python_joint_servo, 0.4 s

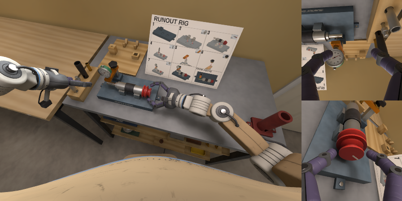R joints 13 19 -36 97 -29 -17 74, 431 -7 893, 52 77 -37, 76 -22 61, 53, tips 0 -36 146, 0 34 147. L joints 68 60 -59 138 -84 -32 52, 409 278 1011, 59 -17 -79, 28 96 1, 69, tips 0 43 146, 0 -43 147. Torso joints 549. Base. Head -1 59. Camera 85 0 1402, 51 -1 -86, -1 -100 0
right.servo_j([0.235, 0.339, -0.630, 1.693, -0.505, -0.299, 1.290])
right.gripper.move(0.053)
right.move_thumb(0.000, -0.036, 0.146)
right.move_index(0.000, 0.034, 0.147)
left.servo_j([1.185, 1.043, -1.036, 2.404, -1.458, -0.552, 0.907])
left.gripper.move(0.069)
left.move_thumb(0.000, 0.043, 0.146)
left.move_index(0.000, -0.043, 0.147)
torso.move(0.549)
base.move(0.000, 0.000, 0.000)
head.move(-0.014, 1.032)

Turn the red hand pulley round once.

right.servo_j([0.403, 0.311, -0.534, 1.501, -0.878, -0.181, 1.803])
left.gripper.move(0.070)
left.move_thumb(0.000, 0.044, 0.146)
head.move(-0.013, 1.031)
